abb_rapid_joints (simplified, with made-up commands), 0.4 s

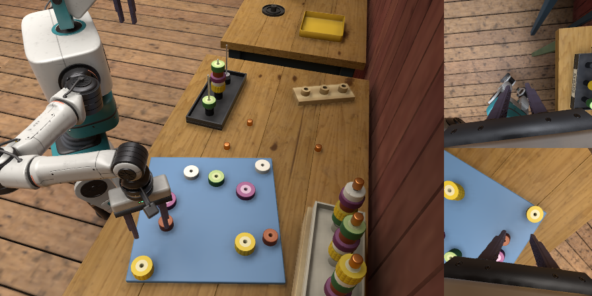R joints 83 135 -72 106 -81 101 -113, 100 -622 95, 0 1 -100, -100 7 0, 66. L joints 139 51 -94 121 -46 102 -54, 283 193 238, 1 0 -100, 79 -62 1, 40. Torso joints 383. Base. Camera 76 -1103 870, 29 62 -73, 91 -42 0
T_ROB_R: MoveAbsJ [82.9,134.9,-71.5,106.4,-80.9,101.5,-112.7], v10, fine, tool0;
T_ROB_R: g_MoveTo 65.8;
T_ROB_L: MoveAbsJ [139.0,50.7,-93.5,121.3,-45.7,102.3,-53.6], v10, fine, tool0;
T_ROB_L: g_MoveTo 40.3;
Set_torso [383.2];
Set_base [0.0,0.0,0.0];

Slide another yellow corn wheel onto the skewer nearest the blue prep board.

T_ROB_R: MoveAbsJ [83.7,135.7,-76.1,93.8,-84.9,99.2,-127.0], v200, fine, tool0;
T_ROB_L: MoveAbsJ [139.0,50.7,-93.5,121.1,-45.7,102.4,-53.7], v10, fine, tool0;
